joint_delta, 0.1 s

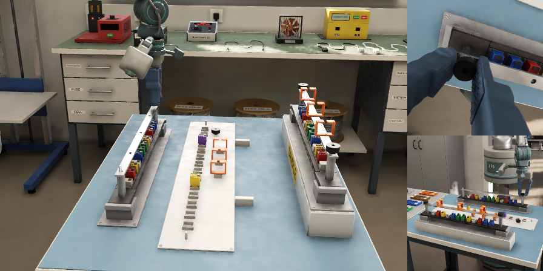R joints -41 54 100 0 26 -150, 448 364 108, 0 0 -100, 18 -98 0, 22. Torso joints 411. Base. Camera 875 -800 504, -22 90 -38, 97 24 1

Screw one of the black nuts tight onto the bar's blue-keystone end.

R496498507502495778495 B500500500
